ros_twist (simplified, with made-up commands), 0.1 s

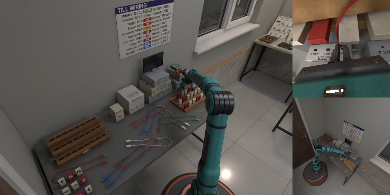R 826 -267 840, 54 3 -84, -30 94 -16, 11. Camera -261 519 1807, 71 -29 -64, -38 -93 0

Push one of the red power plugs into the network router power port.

twist: {linear: {x: 0.016, y: 0.006, z: -0.004}, angular: {x: 0.17, y: -0.34, z: -0.02}}
gripper: {position: 0.000}
